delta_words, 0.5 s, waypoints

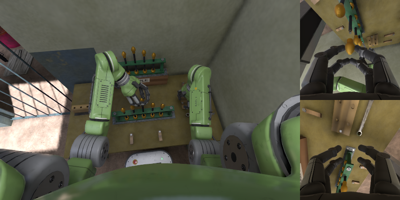R 205 728 341, -1 100 -1, 41 0 -91, 40, tips 18 -28 147, 18 28 146, -18 28 146, -18 -28 146. L -28 609 292, 53 83 -21, 36 0 93, 19, tips 19 17 146, 18 -18 146, -18 -6 142, -18 5 142. Base. Camera 888, 0 90 43, 100 0 0

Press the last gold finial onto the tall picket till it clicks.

R right 0 close 1i500500500m500499500r500499500 L left 1 down 3 tipaway 0 close 14t500493498i500508498m500497501r500503501 B500500500
